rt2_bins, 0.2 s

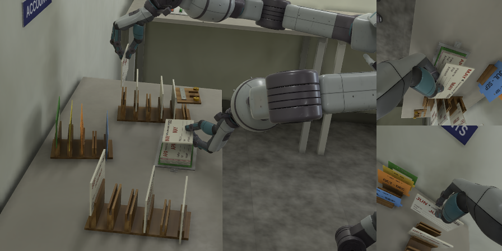R 962 -265 251, 8 2 -100, 99 11 8, 0, tips 20 48 152, 32 67 154, 3 65 153. L 714 -53 80, 78 -61 -16, 16 -5 99, 0, tips 22 -47 152, 30 -65 155, 6 -67 154. Base. Camera 710 1671 907, 1 -91 -42, -100 -5 8

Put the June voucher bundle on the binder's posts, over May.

0 128 128 128 128 128 128 255 128 128 128 128 128 128 128 128 128 128 129 129 128 128 128 255 128 128 128 128 128 128 128 128 128 128 128 128
